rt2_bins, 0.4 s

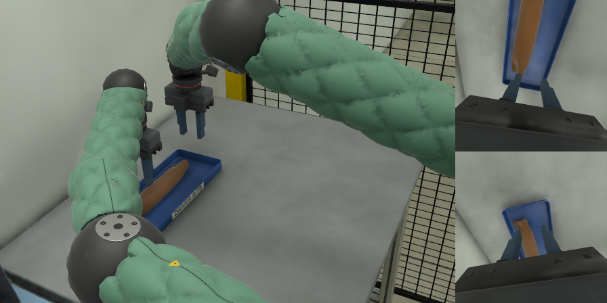R 867 -523 124, 0 0 -100, -100 7 0, 40. L 884 -305 122, 0 -1 -100, -100 7 0, 40. Base. Camera 298 464 766, 37 -77 -53, -91 -41 -4

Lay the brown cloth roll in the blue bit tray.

0 112 122 140 128 128 128 162 111 122 140 128 128 128 163 128 128 128
